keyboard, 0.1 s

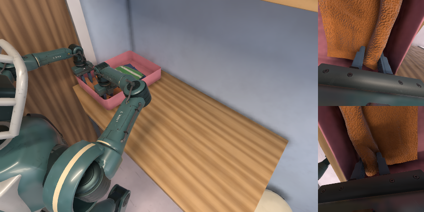R -277 676 702, -8 99 9, 70 -1 72, 28. L -434 677 849, 6 100 -5, -70 0 -72, 30. Base. Camera 1475, 1 72 69, 100 -2 0

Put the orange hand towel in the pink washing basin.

R> a1 r2 L> a1 r2 z2
